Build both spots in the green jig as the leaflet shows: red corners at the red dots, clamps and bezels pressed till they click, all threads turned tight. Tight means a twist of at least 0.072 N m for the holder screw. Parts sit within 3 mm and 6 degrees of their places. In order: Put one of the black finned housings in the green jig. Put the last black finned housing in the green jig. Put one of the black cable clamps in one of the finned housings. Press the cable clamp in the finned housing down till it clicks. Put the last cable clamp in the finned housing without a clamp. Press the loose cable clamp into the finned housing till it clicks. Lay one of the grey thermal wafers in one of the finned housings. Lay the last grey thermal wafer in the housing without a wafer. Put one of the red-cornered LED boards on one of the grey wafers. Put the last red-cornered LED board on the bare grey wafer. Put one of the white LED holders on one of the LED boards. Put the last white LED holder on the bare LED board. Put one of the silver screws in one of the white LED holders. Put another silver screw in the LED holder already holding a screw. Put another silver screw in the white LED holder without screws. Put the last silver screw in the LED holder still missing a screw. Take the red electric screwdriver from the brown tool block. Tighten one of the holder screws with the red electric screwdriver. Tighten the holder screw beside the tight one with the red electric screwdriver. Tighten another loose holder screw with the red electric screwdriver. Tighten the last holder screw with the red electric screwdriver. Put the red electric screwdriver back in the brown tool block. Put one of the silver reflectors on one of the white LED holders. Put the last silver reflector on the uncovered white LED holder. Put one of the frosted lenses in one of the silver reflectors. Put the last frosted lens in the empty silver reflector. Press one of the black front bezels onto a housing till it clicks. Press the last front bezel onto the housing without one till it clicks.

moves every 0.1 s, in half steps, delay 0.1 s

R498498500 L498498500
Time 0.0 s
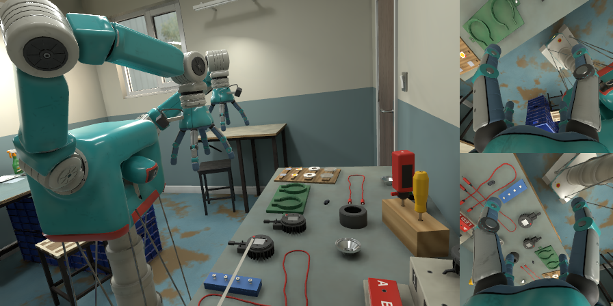C513 R479539421500600501510499600126t500427623i572500623m500572623r428500623e430471368 L494530495500600499490499400126t500573623i573500623m500427623r427500623e474490563

R498492500 L498492500
R498480500e506496489 L498480500e510500498
R498464500e512486484 L496464499e514494498
R498452500e512478484 L498452498e512482496
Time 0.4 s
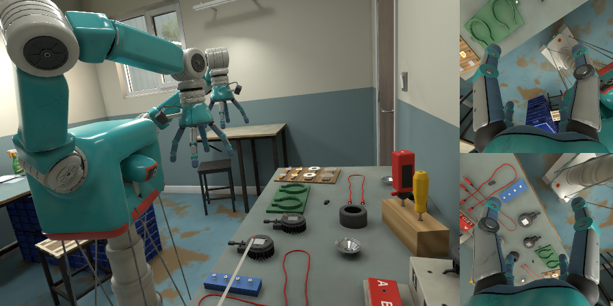C513 R479536421500600501510499600126t500427623i572500623m500572623r428500623e430470367 L494527495500600499490499400126t500573623i573500623m500427623r427500623e475490563

R498444500e510476486 L498444500e507476495
R498446500e508474489 L498446500e505472495
R498454500e507472491 L498454500e506472497
R498458500e507472493 L498458500e504472497
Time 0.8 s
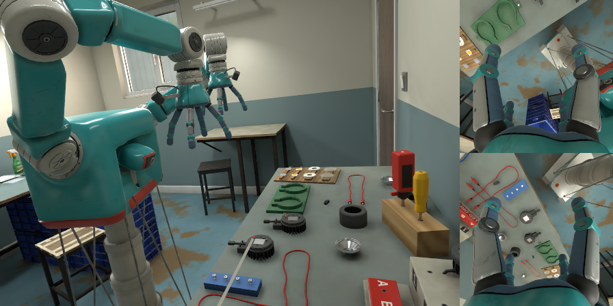C513 R479525421500600501510499600126t500427623i572500623m500572623r428500623e432465364 L494516495500600499490499400126t500573623i573500623m500427623r427500623e477485562

R500458498e509476491 L498458500e504472497
R498458498e511478490 L498458500e504472497
R498460500e511478490 L498460500e506474497
R498466500e515482490 L500466500e508478499
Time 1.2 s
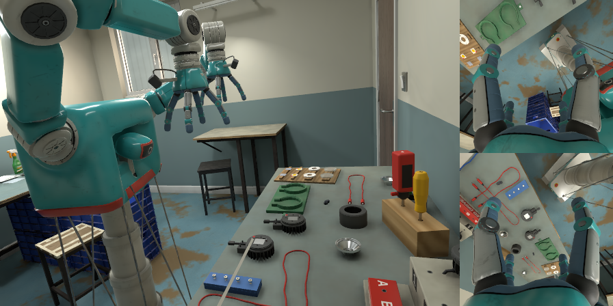C513 R479516421500600501510499600126t500427623i572500623m500572623r428500623e435458362 L494506495500600499490499400126t500573623i573500623m500427623r427500623e478477561

R500480500e515494490 L500480500e508488499
R500494500e511506492 Le504500499
L498498500
hold
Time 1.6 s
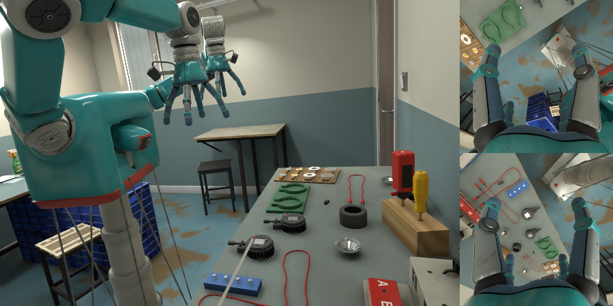C513 R479514421500600501510499600126t500427623i572500623m500572623r428500623e437458360 L494504495500600500490500400126t500573623i573500623m500427623r427500623e479476561

hold
hold
E490501
E466504
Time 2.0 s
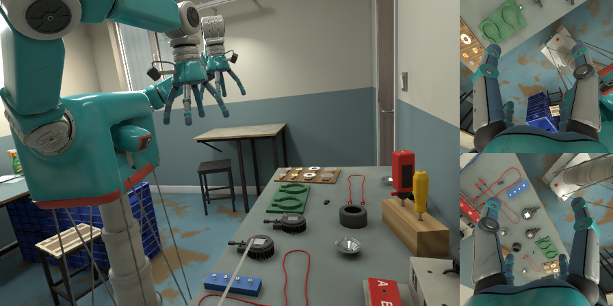C513 R479513421500600501510499600126t500427623i572500623m500572623r428500623e437458360 L494504495500600499490499400126t500573623i573500623m500427623r427500623e479476561

E433509
E401513
E380515
E376516
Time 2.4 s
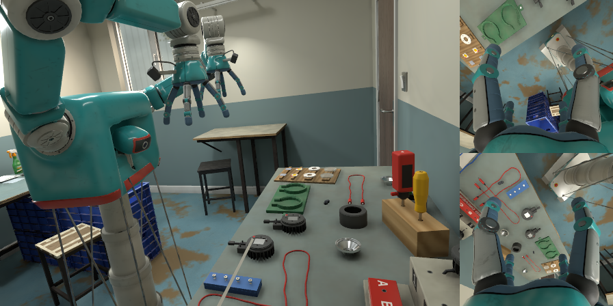C513 R479513421500600501510499600126t500427623i572500623m500572623r428500623e437458360 L494504495500600499490499400126t500573623i573500623m500427623r427500623e479476561

E389514
E418511
hold
hold
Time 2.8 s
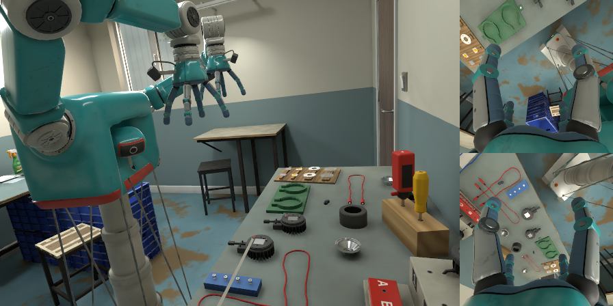C513 R479513421500600501510499600126t500427623i572500623m500572623r428500623e437458361 L494504495500600499490499400126t500573623i573500623m500427623r427500623e479476561

hold
hold
hold
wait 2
R502504501500492500500t500507500i494500500m500494500r506500500 L495500514e493492517
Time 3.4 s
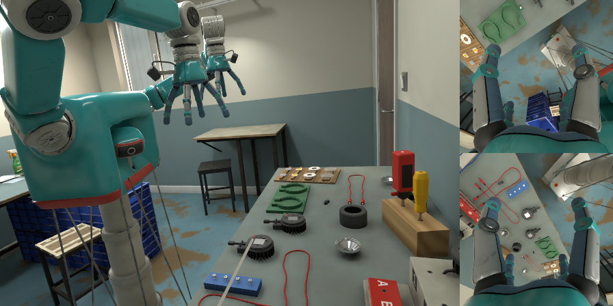C513 R479513421500600501510499600126t500427623i572500623m500572623r428500623e437458361 L494504495500600499490499400126t500573623i573500623m500427623r427500623e479476561

R506512502500484500500t500512500i488500500m500488500r512500500 L491506530e483484537
R513526502498470499500t500511500 L487512557e470478562
R519540504500454500500t500509499i490500499m500490499r510500499 L483516579e464490582
R527554504500440500500t500506500i490500500m500490500r510500500 L478522600
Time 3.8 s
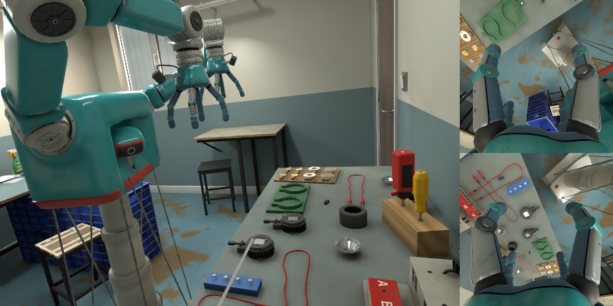C513 R481518421500600501492499600109t500439623i561500624m500561624r439500624e440461361 L492506503501600500490500400126t500573623i573500623m500427623r427500623e473473573

R534564504500432500500t500505500i496500500m500496500r504500500 L475528610
R535572506500428500500t500505500i495500500m500495500r505500500 L475528615
R534576504500428500500t500503500i499500500m500499500r501500500 L475528615
R532580503498428499500t500506501i482500499m500482499r518500499 L475532615
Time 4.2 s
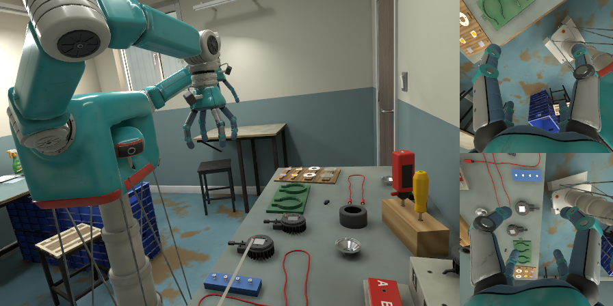C513 R489533422500600501445499583095t500446623i554500623m500554623r446500623e449471362 L487513527501600499490499400126t500573623i573500623m500427623r427500623e460478596

R532582503498426499500t500499500i497500500m500497500r503500500 L474534612
R534584504500426500500t500503500i494500500m500494500r506500500 L474538612
R534588504500428500500t500501499i506500500m500506500r494500500 L477542609
R532592503500428500500e532556520 L479544595
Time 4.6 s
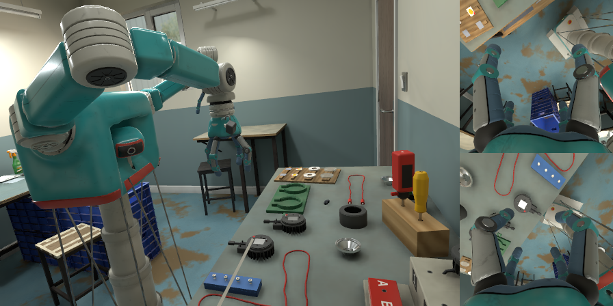C513 R496552423500600500409499543085t500448624i547500623m500547623r453500623e457484365 L482521552501600499490499400126t500573623i573500623m500427623r427500623e439482612

R534598504500426500500e531558525 L482546580
R535602503500428500500 L487540552
R532608503500430500500 L493530527
R528604503501438498500 L497516510
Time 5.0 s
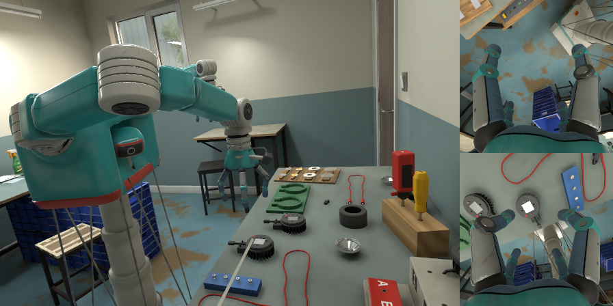C513 R504574424499600500401499490088t500449623i551500623m500551623r449500623e463498370 L479531566501600500490500400126t500573623i573500623m500427623r427500623e426483617

R523592502501450498500
R513566502500470500500
R504542501500486500500
R500518500500494497500
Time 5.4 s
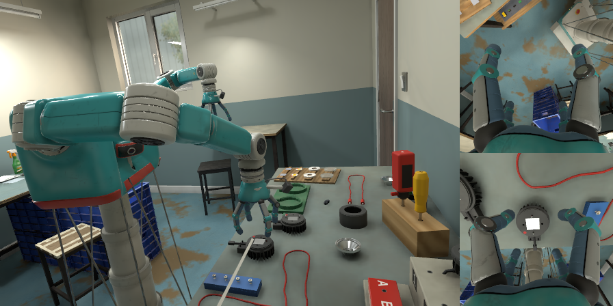C513 R508591424499600500408499461088t500449623i551500623m500551623r449500623e465507374 L479532567501600500490500400126t500573623i573500623m500427623r427500623e426483617

R500504500
hold
hold
hold
hold
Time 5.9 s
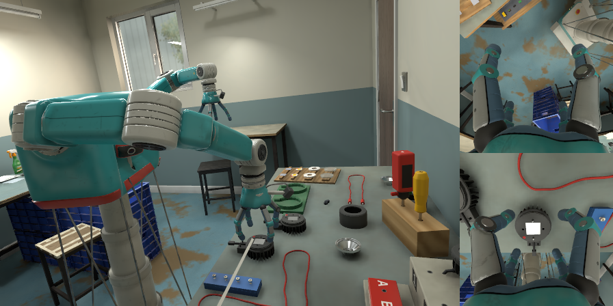C513 R509594424501600500409500458088t500449623i551500623m500551623r449500623e465509374 L479532567501600500490500400126t500573623i573500623m500427623r427500623e426483617

hold
R497494500 L497496500
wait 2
R498496499 L498496499
hold
R497498500
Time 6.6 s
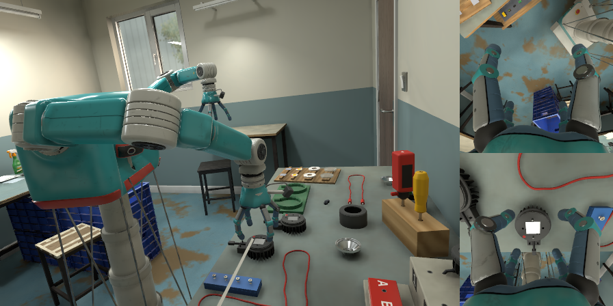C513 R508593424501600500409500458088t500449623i551500623m500551623r449500623e465509374 L479532567501600500490500400126t500573623i573500623m500427623r427500623e426483617

R497510508502500501500
R497524515
R496536512
R495544507
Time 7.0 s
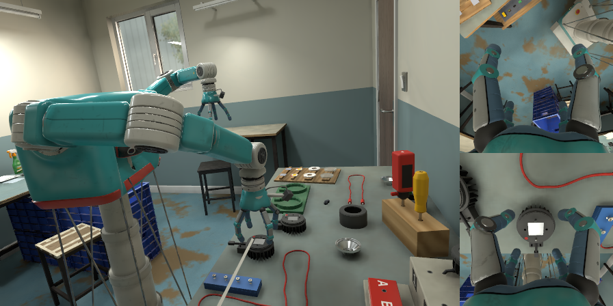C513 R508597426500600500409500458088t500449623i551500623m500551623r449500623e466511376 L479532567501600500490500400126t500573623i573500623m500427623r427500623e426483617

R498540503
R499530502
R500514500500500500500
hold
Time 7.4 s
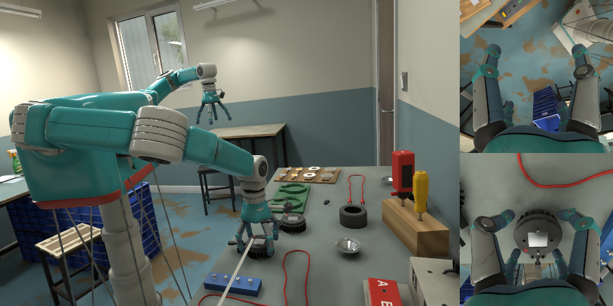C513 R508605427500600500409500458088t500449623i551500623m500551623r449500623e466517378 L479532567501600500490500400126t500573623i573500623m500427623r427500623e426483617

hold
Rt500505500i496500500m500496500r504500500
Rt500506500i495500500m500495500r505500500
hold
Rt500504500i495500500m500495500r505500500
Rt500504500i495500500m500495500r505500500
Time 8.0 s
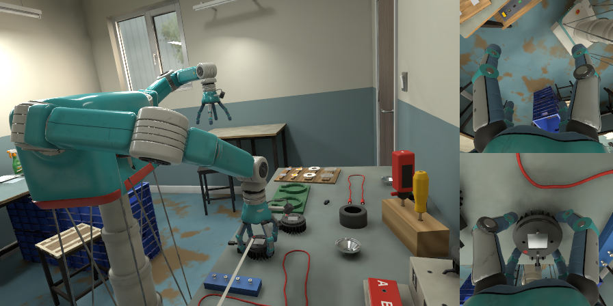C513 R508605427500600500409500458079t500455623i547500623m500547623r453500623e466517378 L479532567501600500490500400126t500573623i573500623m500427623r427500623e426483617

Rt500504500i495500500m500495500r505500500
Rt500505500i499500500m500499500r505500500
Rt500499500i501500500r505500500
Rt500505499i491500499m500492499r508500499
Rt500517496i474500494m500474494r524500494
Rt500528492i460500486m500460486r537500486
Rt500530490i457500483m500457483r541500483
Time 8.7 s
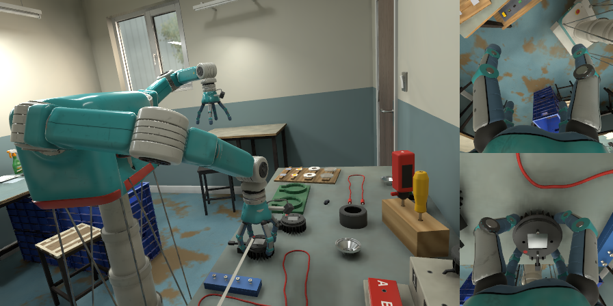C513 R508605427500600500409500458071t500459623i543500623m500543623r459500623e466517378 L479532567501600500490500400126t500573623i573500623m500427623r427500623e426483617

Rm500458483
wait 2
R497480500
R497460500
R500438500
R499426502
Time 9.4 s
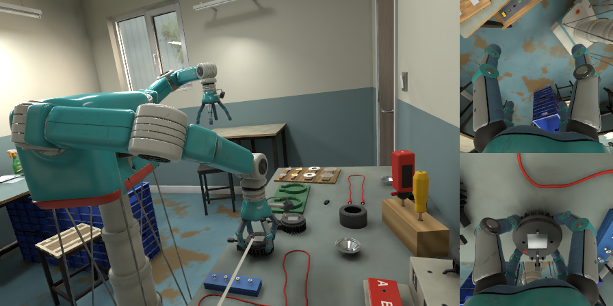C513 R508602427500600500409500458069t500460623i543500623m500543623r460500623e466515377 L479532567501600500490500400126t500573623i573500623m500427623r427500623e426483617

R499436502
R499456502
R500476500
hold
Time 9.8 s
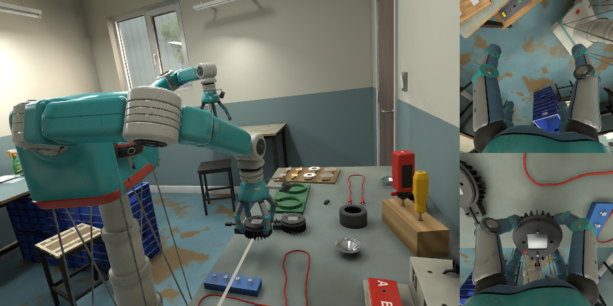C513 R508589427500600500409500459069t500460623i543500623m500543623r460500623e466507375 L479532567501600500490500400126t500573623i573500623m500427623r427500623e426483617

R497496500
hold
E502500
E517502
E545507
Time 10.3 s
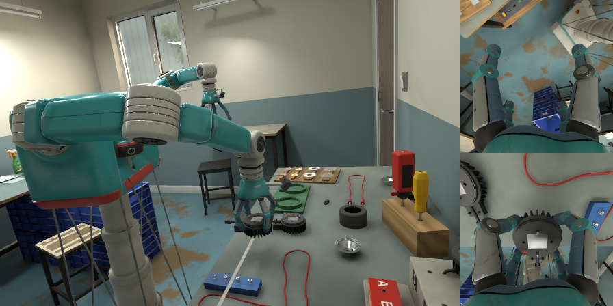C513 R508589427500600500409500458069t500460623i543500623m500543623r460500623e465507375 L479532567501600500490500400126t500573623i573500623m500427623r427500623e426483617

E580512
E609517
E626519
E627520
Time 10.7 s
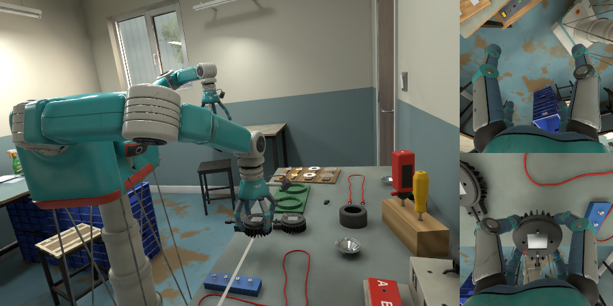C513 R508589427500600500409500458069t500460623i543500623m500543623r460500623e465507375 L479532567501600500490500400126t500573623i573500623m500427623r427500623e426483617

E612517
E582513
hold
hold
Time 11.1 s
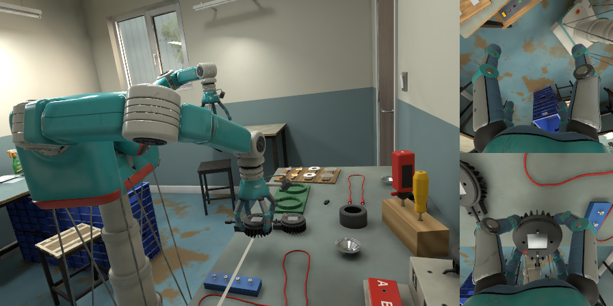C513 R508589427500600500409500458069t500460623i543500623m500543623r460500623e465507375 L479532567501600500490500400126t500573623i573500623m500427623r427500623e426483617

hold
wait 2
Ri458501483m501458483r540501483
Ri458501483m501458483r540501483
Ri458501483m501458483r540501483 B500500502
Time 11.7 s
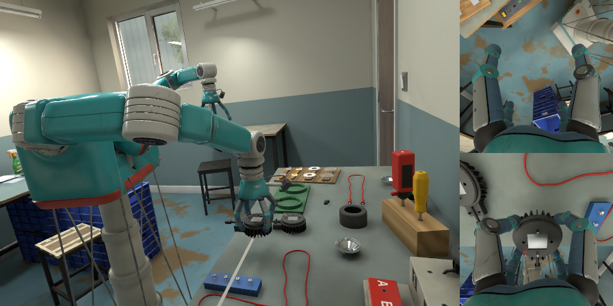C513 R508589427500600500409500458069t500460623i543500623m500543623r460500623e466507375 L479532567501600500490500400126t500573623i573500623m500427623r427500623e426483617

Ri458501483m501458483r540501483 B500500509
Ri458501483m501458483r540501483 B501500521
Ri458501483m501458483r540501483 L494498503 B502500534
R498494502i458501483m502458483r540501483 B502501545
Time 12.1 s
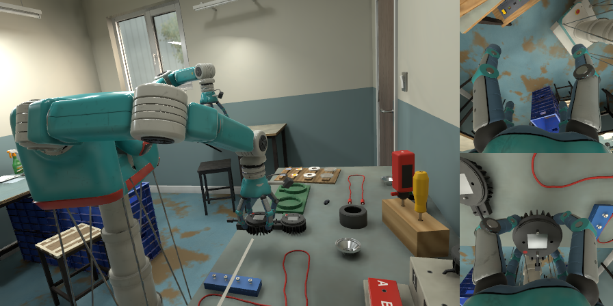C513 R511589433500600500411500454069t500460623i543500623m500543623r460500623e471507378 L474532571501600500496500400126t500573623i573500623m500427623r427500623e419483618

R500496502i458501483m502458483r540501483 B503503554
Ri458501483m502458483r540501483 B504504561
R500498502i458501483m502458483r540501483 L500498502 B504506567
R500496502i458501483m502458483r540501483 B504508570
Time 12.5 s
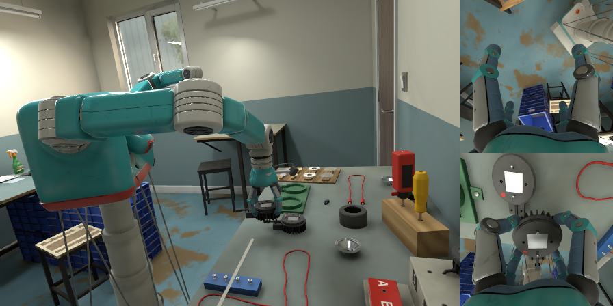C513 R518589451500600500420500440069t500460623i543500623m500543623r460500623e485507388 L460532581501600500511500401126t500573623i573500623m500427623r427500623e401483619

Ri458501483m502458483r540501483 B504511571
Ri458501483m502458483r540501483 B505514569
Ri458501483m502458483r540501483 B505516569
R499496502i458501483m502458483r540501483 B506518564
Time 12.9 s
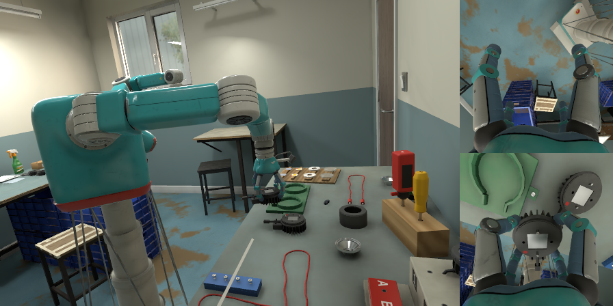C513 R522589481500600500438500422069t500460623i543500623m500543623r460500623e508507416 L433532593501600500536500407126t500573623i573500623m500427623r427500623e363483613

Ri458501483m502458483r540501483 B506520557
Ri458501483m502458483r540501483 B505522548
Ri458501483m502458483r540501483 B504525537
Ri458501483m502458483r540501483 B504526529
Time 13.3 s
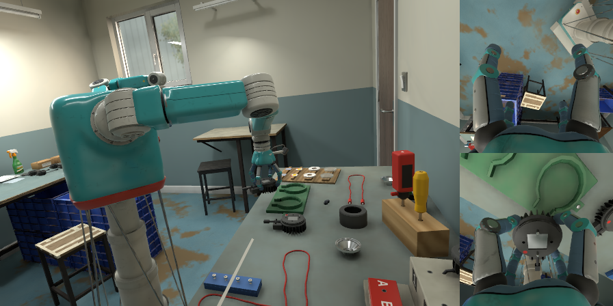C513 R522589503500600500452500412069t500460623i543500623m500543623r460500623e520507436 L414532597501600500552500415126t500573623i573500623m500427623r427500623e342483605

R498496499i458501483m502458483r540501483 B503528518
Ri458501483m502458483r540501483 B501529503
R501496496i458501483m502458483r540501483 L501496498 B502529498
Ri458501483m502458483r540501483 B508529498
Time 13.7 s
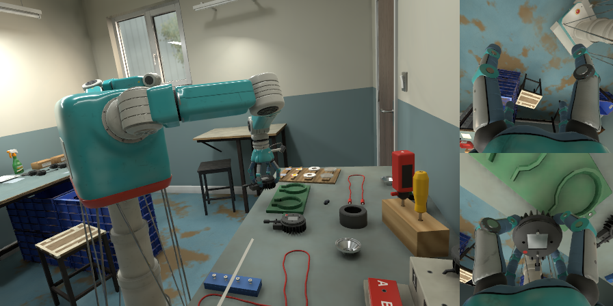C513 R522589509500600500457500410069t500460623i543500623m500543623r460500623e523507442 L410532598500600500556500417126t500573623i573500623m500427623r427500623e338483602

R497496501i458501483m502458483r540501483 B518530491
Ri458501483m502458483r540501483 B529529481
Ri458501483m502458483r540501483 B538528477
Ri458501483m502458483r540501483 B546527475
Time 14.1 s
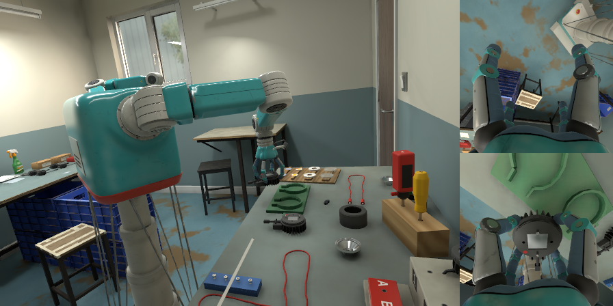C513 R529589517500600500459500409069t500460623i543500623m500543623r460500623e530507449 L415532604501600501558500419126t500573623i573500623m500427623r427500623e341483605

R498496499i458501483m502458483r540501483 L500498500 B554526473
Ri458501483m502458483r540501483 B560525471
Ri458501483m502458483r540501483 B563523469
Ri458501483m502458483r540501483 L501498498 B566521467
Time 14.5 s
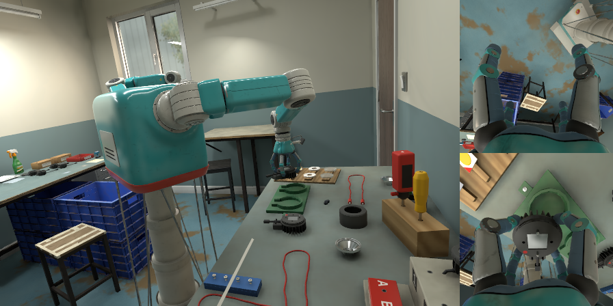C513 R550589531500600500459500409069t500460623i543500623m500543623r460500623e549507462 L436532618501600500558500418126t500573623i573500623m500427623r427500623e360483619

Ri458501483m502458483r540501483 B567520466
R495494497500502500500i458501483m503458483r540501483 B567518467
Ri458501483m503458483r540501483 B564517467
Ri458501483m503458483r540501483 B559515467
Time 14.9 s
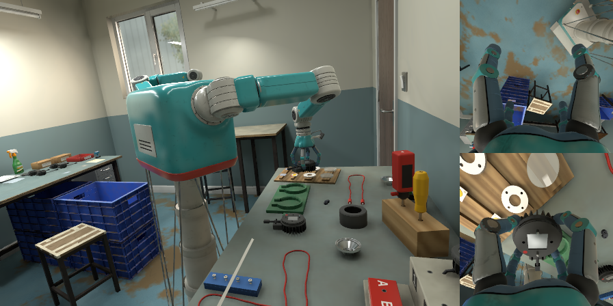C513 R577589547499600500456500410069t500460623i543500623m500543623r460500623e577507480 L465532637500600500556500417126t500573623i573500623m500427623r427500623e392483640

Ri458501483m503458483r540501483 B553514468
R497494498i458501483m503458483r540501483 B545513469
Ri458501483m503458483r540501483 B537512469
Ri458501483m503458483r540501483 B527512470
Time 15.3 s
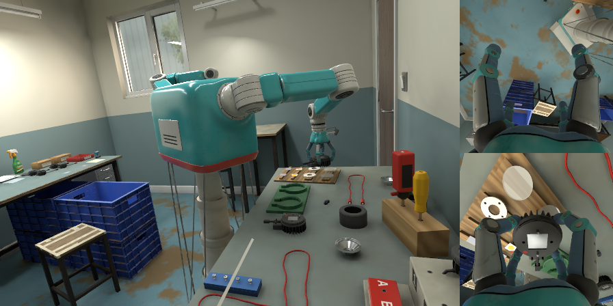C513 R594589557499600500455500411069t500460623i543500623m500543623r460500623e593507490 L483532648500600500555500417126t500573623i573500623m500427623r427500623e410483652

Ri458501483m503458483r540501483 B516511471
Ri458501483m503458483r540501483 L493496496500500500500 B507511471
Ri458501483m503458483r540501483 B500510473
Ri458502483m503458483r540501483 B497509476
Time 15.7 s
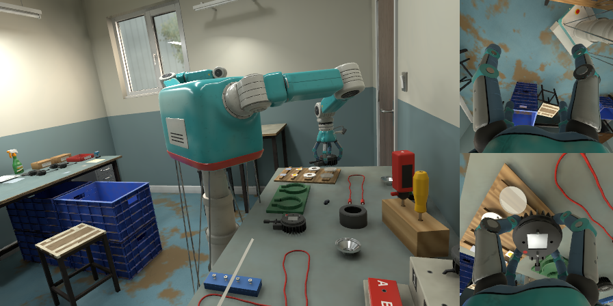C513 R598589554499600500451500413069t500460623i543500623m500543623r460500623e595507488 L492532650500600500551500414126t500573623i573500623m500427623r427500623e418483657

Ri458502483m503458483r540502483 B496508472
Ri458502483m503458483r540502483 B495507463
R499496497i458502483m503458483r540502483 L501498498 B494506453
Ri458502483m503458483r540502483 B494504445
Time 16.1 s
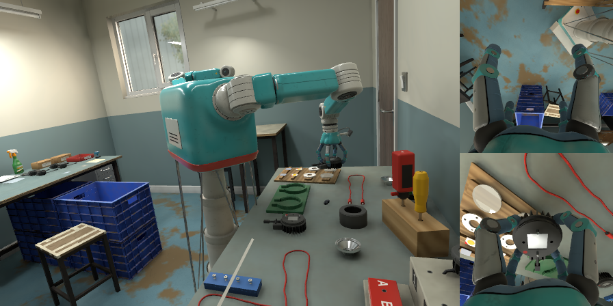C513 R598589540500600500441500419069t500460623i543500623m500543623r460500623e589507476 L503532647500600500541500409126t500573623i573500623m500427623r427500623e430483663

R501496498i458502483m503458483r540502483 B493503437
Ri458502483m503458483r540502483 B493501430
R499496497i458502483m503458483r540502483 L501496498 B493498427
Ri458502483m503458483r540502483 B493496424
